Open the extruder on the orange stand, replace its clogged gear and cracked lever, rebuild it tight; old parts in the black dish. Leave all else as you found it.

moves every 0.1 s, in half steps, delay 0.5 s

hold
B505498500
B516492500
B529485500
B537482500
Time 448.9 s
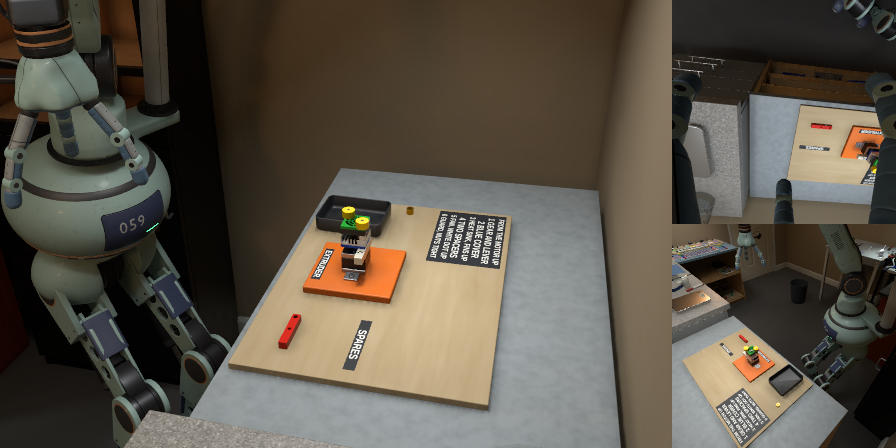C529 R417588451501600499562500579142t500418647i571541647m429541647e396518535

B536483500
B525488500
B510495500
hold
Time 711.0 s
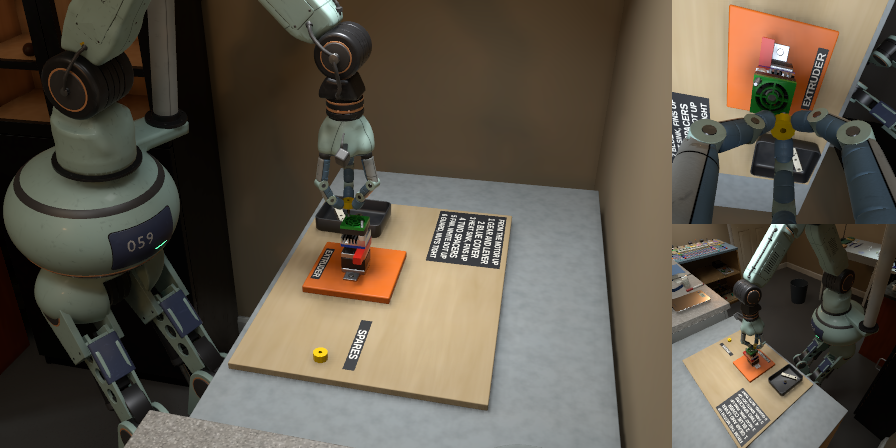C529 R500637522501600499417501556016t500483646i514508646m487508646e435520543

hold
hold
hold
R500502500
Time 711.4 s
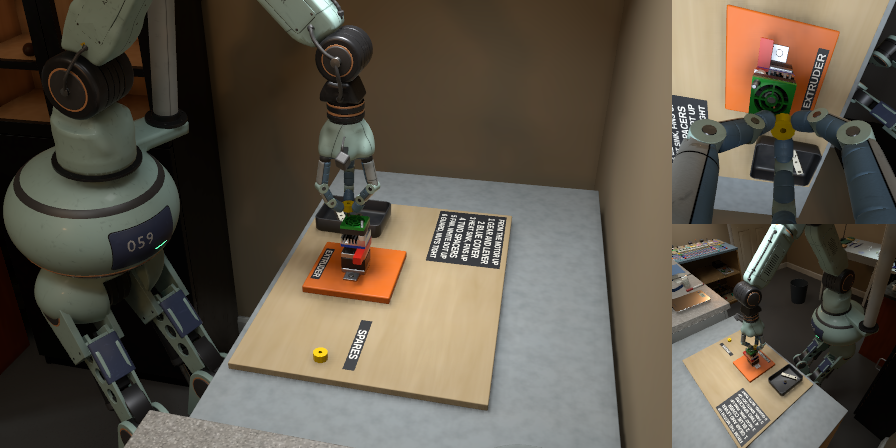C529 R500638522501600499417501556016t500483646i514508646m487508646e436521543

R500506500502498501500
R500508500
R500506500
R500504500
hold
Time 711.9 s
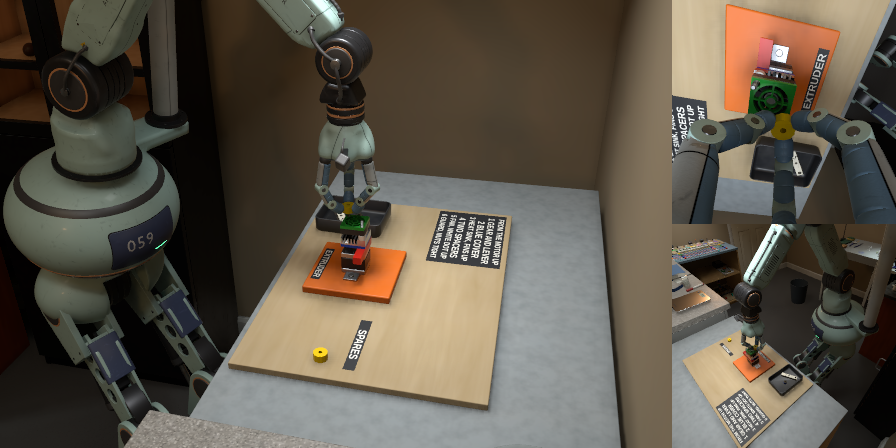C529 R500639522501600499417501556016t500483646i514508646m487508646e436521543

hold
hold
R500500500500502500500
R500500500500508500500
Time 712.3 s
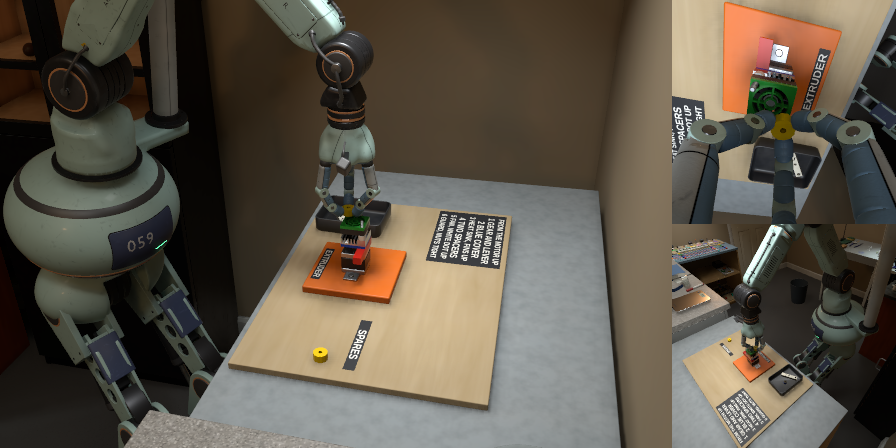C529 R500640522500600500417500555016t500483646i514508646m487508646e437522543

R500500500500518500500
R500500500500532500500
R500500500498566499500
R498500499498598499500
R498500499500610500500
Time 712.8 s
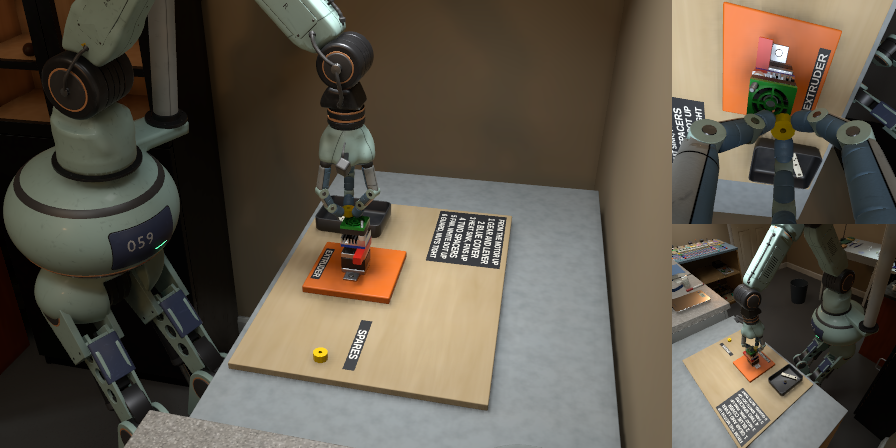C529 R500641522500600500417500556016t500483646i514508646m487508646e437522542

R498500499500612500500
R498500499500612500500
R498500499500614500500
R498500499500614500500
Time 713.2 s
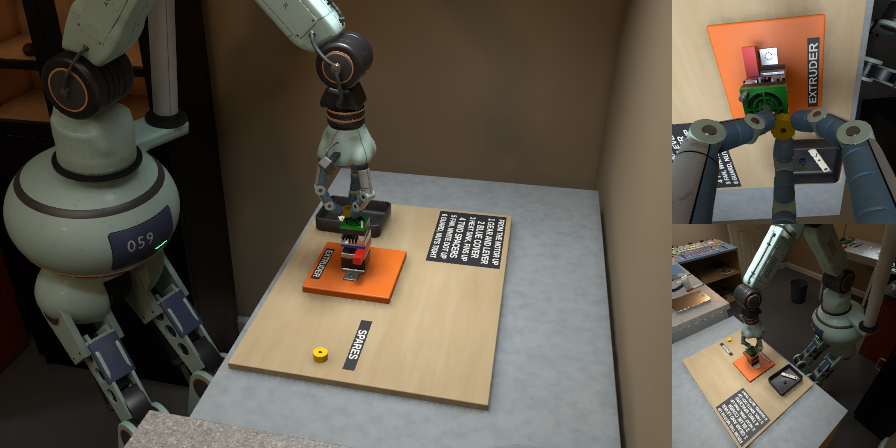C529 R500641522501600500436501577016t500483646i514507646m487508646e437522543

R498500499500612500500
R498500499500612500500
R498500499500614500500
R498500499500612500500
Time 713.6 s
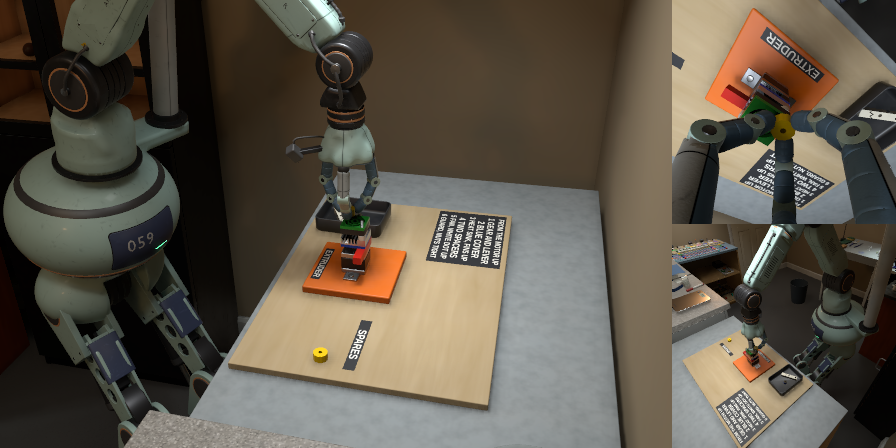C529 R500641522501600500526500597016t500483646i514508646m486508647e437521543

R497500501500614500500
R497500501500614500500
R497500501500612500500m513491492
R497500501500612500500
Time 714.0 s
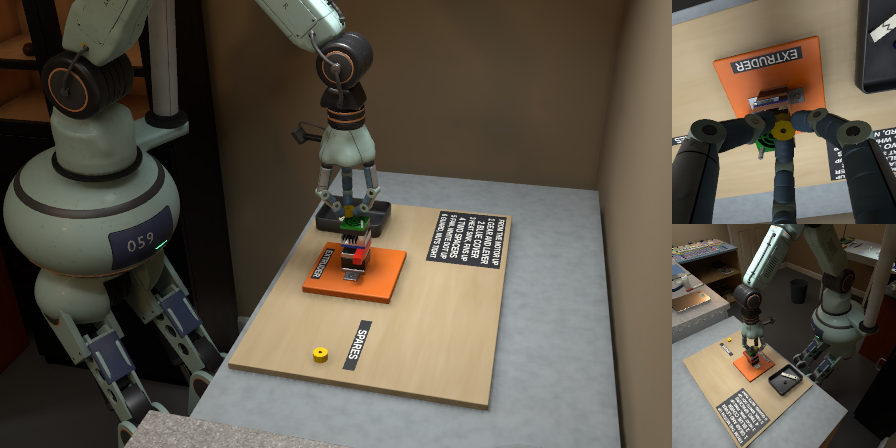C529 R500641522501600499590499544016t500483646i514508646m487508647e437522543

R497500501500614500500
R497500501500614500500
R497500501500616500500
R499500502501614498500
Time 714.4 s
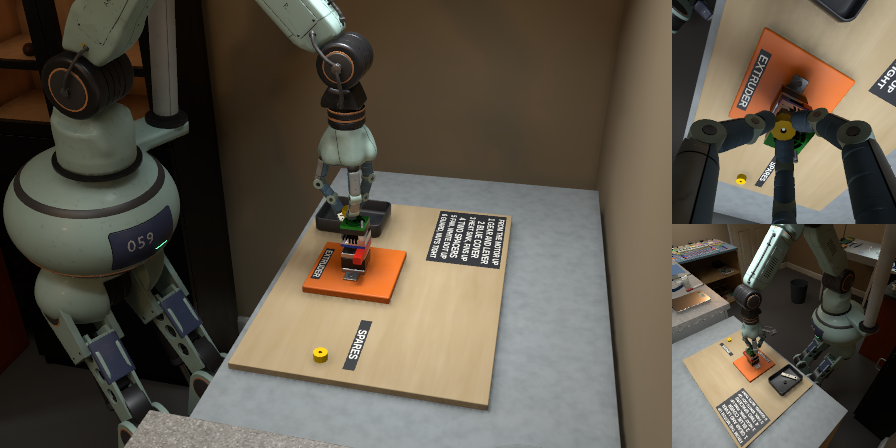C529 R500641522501600499592499461016t500483646i514508646m487508647e437522543

R499500502501614498500
R499500502500612500500
R499500502500612500500
R499500502500612500500
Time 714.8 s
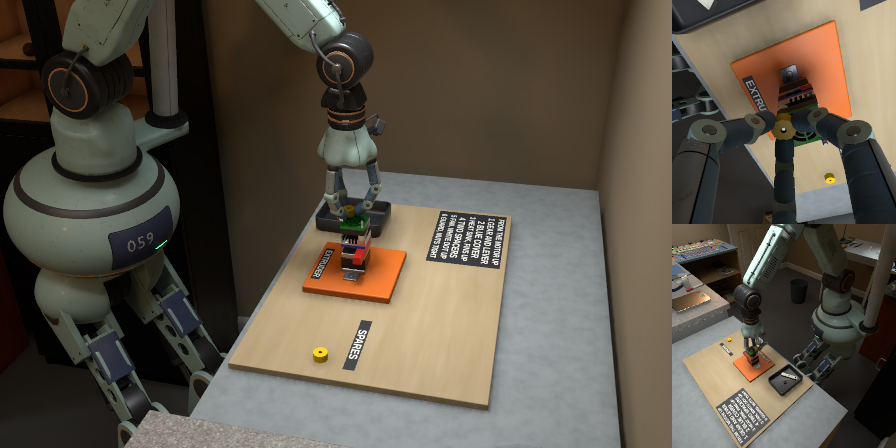C529 R500641522500600499530499405016t500483646i514508646m487508646e437522542

R500500500500614500500
R500500500500612500500i487494493m512491493
R500500500500606500500
R500500500500566500500
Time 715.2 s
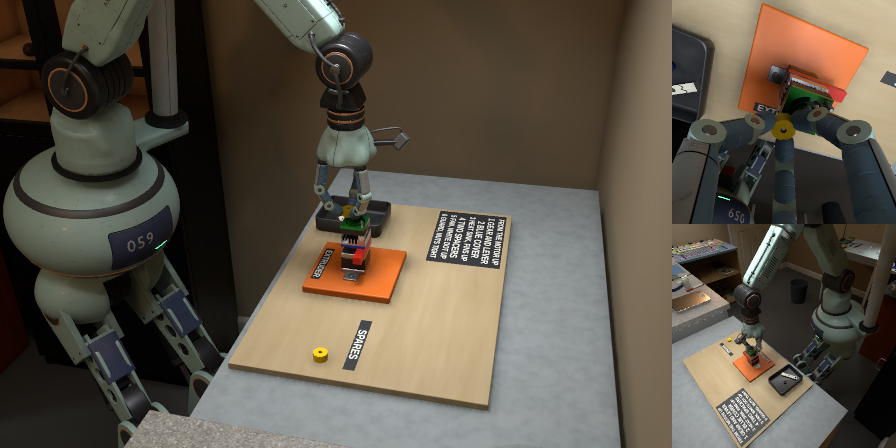C529 R500641522501600500448500415016t500483646i514507646m487508646e437522542

R500500500500522500500
hold
hold
R500500500500496500500t500508497i491495496m509493495
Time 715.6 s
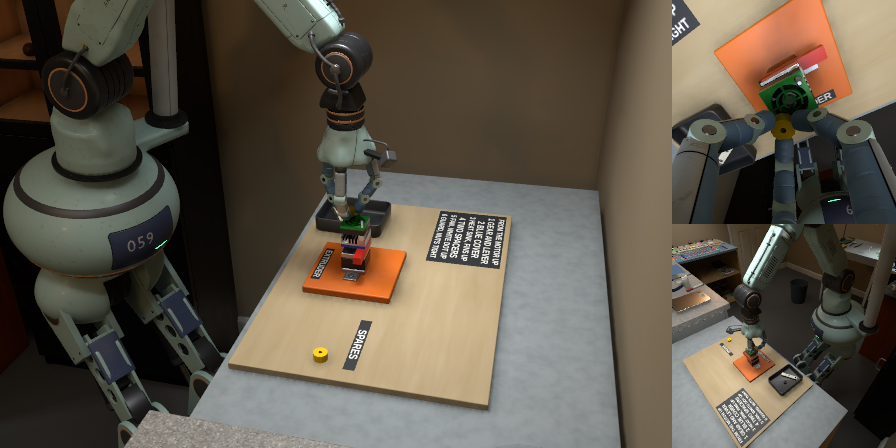C529 R500641522501600500401501483016t500483646i514507646m487508646e437522542

R500498500500492500500t500503499i497498499m503498499
R500498500500482500500t500499500i501500500m499501500
R500498500500468500500t500497500i503501500m498502500
R500500500500434500500t500497499i503501499m498502499
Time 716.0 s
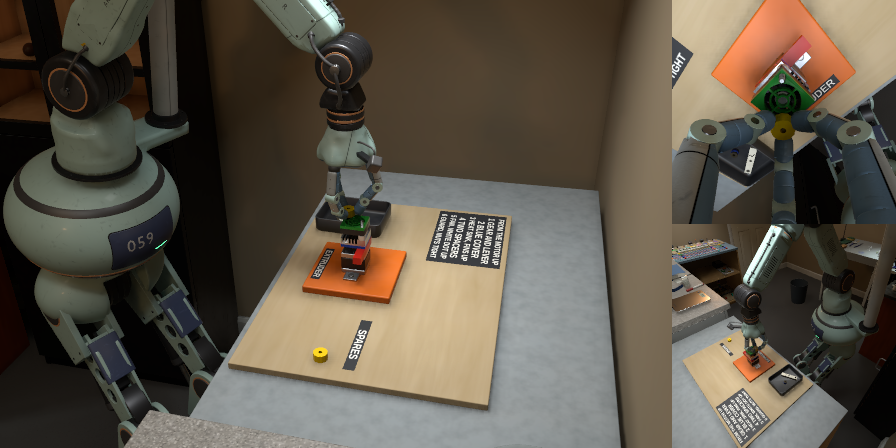C529 R500641522501600500400501502016t500483646i514508646m487507646e437522542

R500500500500404500500
R500500500500390500500t500499500i501501500
R500500500500388500500i501501501m497501501
R500500500500388500500i502501501
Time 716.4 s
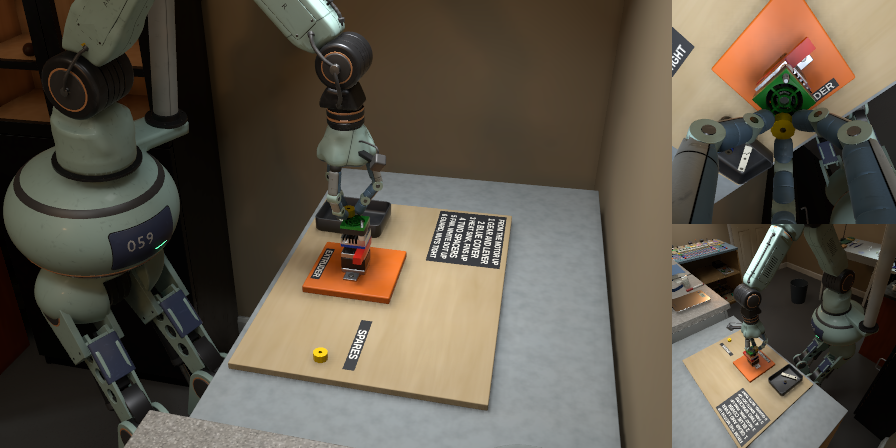C529 R500641522501600500400501492019t500481647i515509646m485508647e436522542

R500500500500388500500
R500500500500388500500t500499500i501501500m499501500
R500500500500388500500
R500500500500390500500
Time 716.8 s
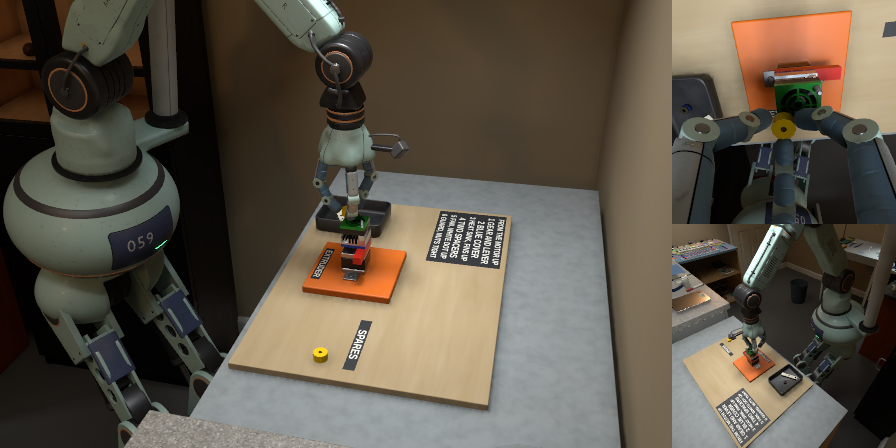C529 R500640522501600500430500428024t500479646i517510646m483510646e436522542

R500500500499388502500
R500500500499390502500
R502500501500390500500
R500500500502386501500
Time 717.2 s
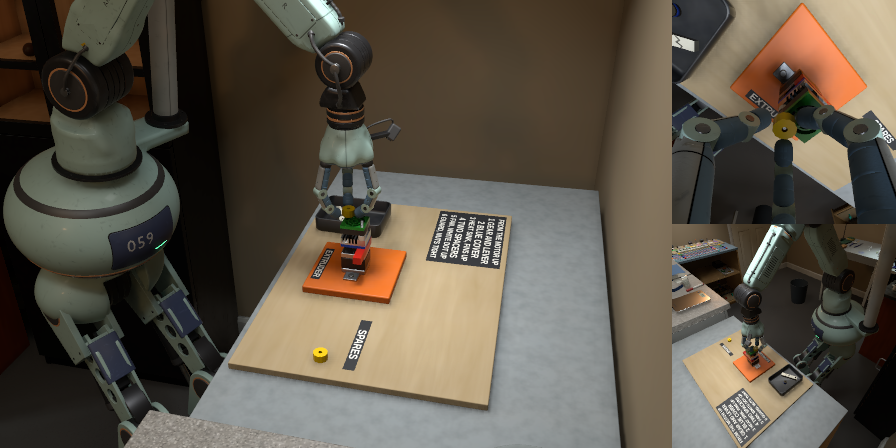C529 R500640522501600500509500400027t500478646i519511647m481511647e436521542

R500500500502388501500
R500500500500390500500
R500500500500386500500
R500500500499386502500
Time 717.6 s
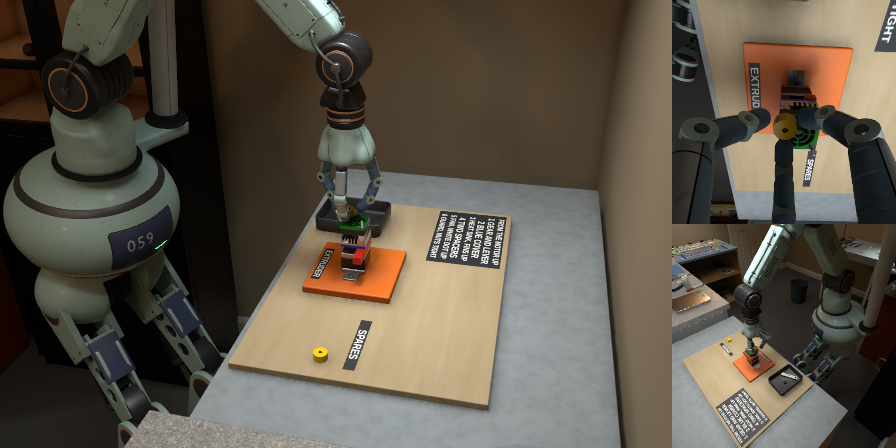C529 R500640522501600499581499441028t500478646i519511646m481511647e437521543

R500500500499388502500
R502500501500388500500
R500500500500388500500
R500500500500388500500
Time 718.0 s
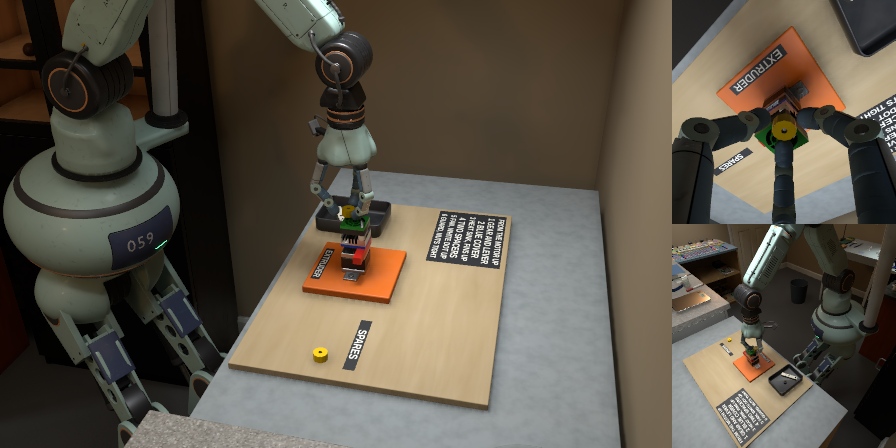C529 R500640522501600500597499522028t500478646i519511646m481511647e436521543

R500500500500388500500
R500500500499390502500
R500500500499388502500
R500500500500390500500
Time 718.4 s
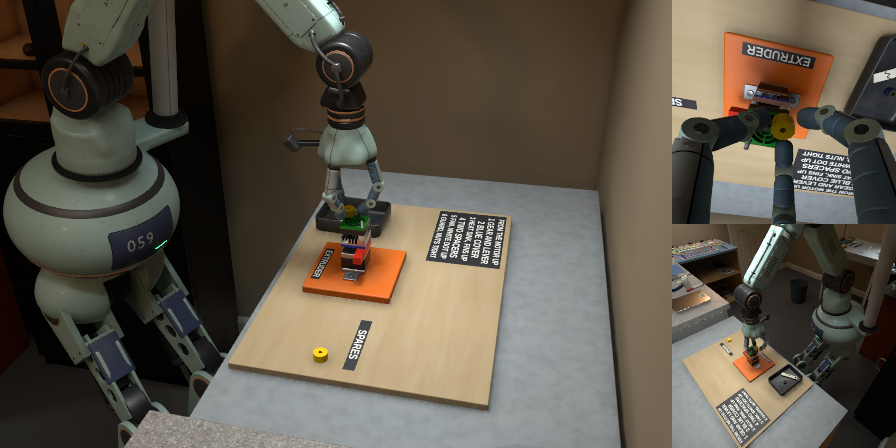C529 R500640522501600499547500588028t500478646i519511646m481511647e437522543

R500500500500396500500
R500500500500436500500
R500500500500478500500
hold
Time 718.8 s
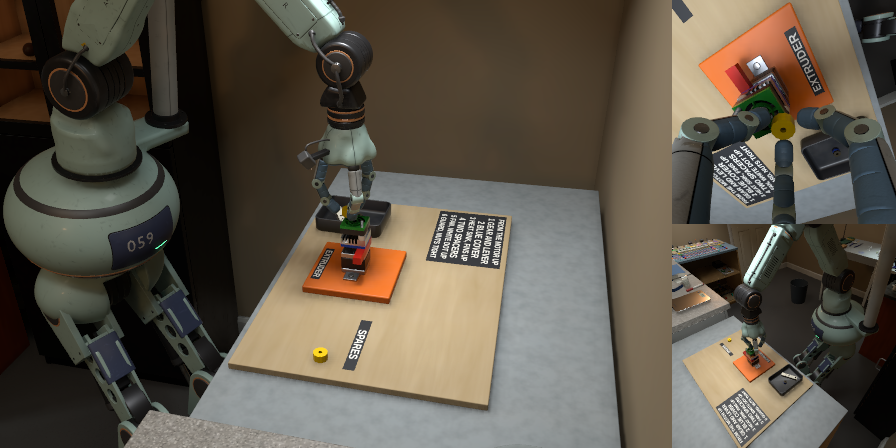C529 R500640522501600499464501593028t500478646i519511646m481511647e437521543

hold
R500500500500504500500t500504500i496498500m504497500
R500500500500508500500
R500500500500518500500t500504500i496498500m505497500
